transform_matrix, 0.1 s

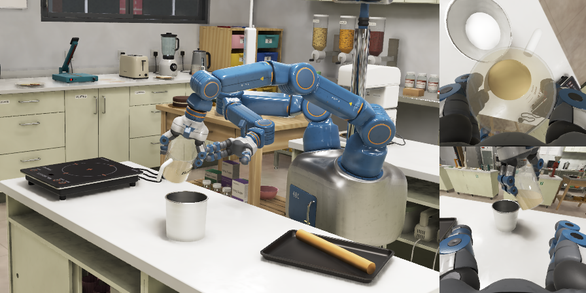R 507 73 191, 84 49 -23, 50 -86 0, 115, tips 0 -72 116, 15 70 118, -15 70 118. L 688 145 226, 24 -20 -95, 87 -40 30, 77, tips 0 50 116, 16 -50 117, -15 -48 117. Camera 1317 1858 650, -39 -89 -21, -92 39 4
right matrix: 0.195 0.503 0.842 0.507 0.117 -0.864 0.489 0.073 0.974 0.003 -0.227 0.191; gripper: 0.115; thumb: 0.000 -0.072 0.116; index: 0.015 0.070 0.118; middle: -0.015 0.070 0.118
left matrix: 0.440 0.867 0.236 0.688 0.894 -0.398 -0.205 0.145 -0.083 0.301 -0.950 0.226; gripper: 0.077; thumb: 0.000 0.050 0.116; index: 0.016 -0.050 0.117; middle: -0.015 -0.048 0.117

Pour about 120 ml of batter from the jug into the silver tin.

left matrix: 0.438 0.866 0.241 0.688 0.889 -0.378 -0.257 0.145 -0.131 0.327 -0.936 0.221; gripper: 0.062; thumb: 0.000 0.030 0.113; index: 0.014 -0.032 0.115; middle: -0.013 -0.031 0.115
